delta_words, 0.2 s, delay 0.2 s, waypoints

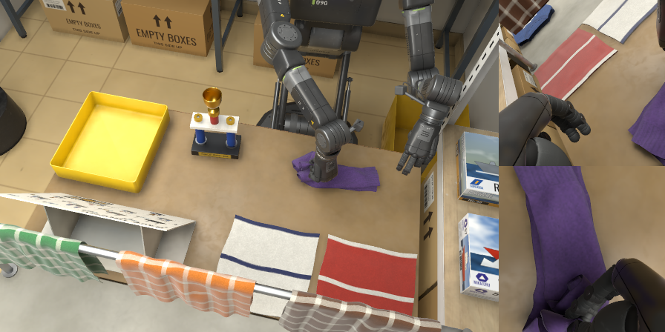R 209 1132 729, -37 75 54, 43 66 -62, 0, tips 15 38 125, 24 49 125, 7 50 125, -10 43 56, -22 42 51. L 453 1046 690, 0 100 0, 41 0 91, 44, tips 15 -17 125, 24 -76 125, 6 -76 125, -10 -40 66, -21 -39 59. Base. Camera 1173, 1 84 54, 100 -1 0

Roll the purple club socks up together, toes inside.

R right 4 up 1 near 5 tipaway 0 open 1t505537481i494483491m497484490r500500500l501499500 L right 0 tipaway 0 open 1t499499500i500501500m500500500r500499500l500500500 B500500501
